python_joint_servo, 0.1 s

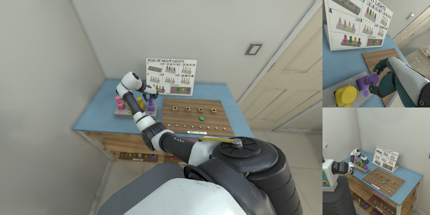R joints 42 -9 65 -45 -106 82, 558 -261 152, -1 0 -100, 1 -100 0, 40, tips 15 19 124, 24 74 125, 6 73 125, -10 41 60, -22 40 54. Torso joints 440. Base. Head -32 49. Camera 60 -43 680, 56 -34 -76, -52 -85 0
arm.servo_j([0.736, -0.154, 1.139, -0.793, -1.852, 1.425])
arm.gripper.move(0.040)
arm.move_thumb(0.015, 0.019, 0.124)
arm.move_index(0.024, 0.074, 0.125)
arm.move_middle(0.006, 0.073, 0.125)
arm.move_ring(-0.010, 0.041, 0.060)
arm.move_little(-0.022, 0.040, 0.054)
torso.move(0.440)
base.move(0.000, 0.000, 0.000)
head.move(-0.551, 0.854)

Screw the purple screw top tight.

arm.servo_j([0.589, -0.139, 1.425, -0.683, -1.655, 0.920])
arm.gripper.move(0.039)
arm.move_thumb(0.015, 0.020, 0.124)
arm.move_index(0.024, 0.075, 0.125)
arm.move_middle(0.006, 0.074, 0.125)
arm.move_ring(-0.010, 0.041, 0.064)
arm.move_little(-0.021, 0.040, 0.058)
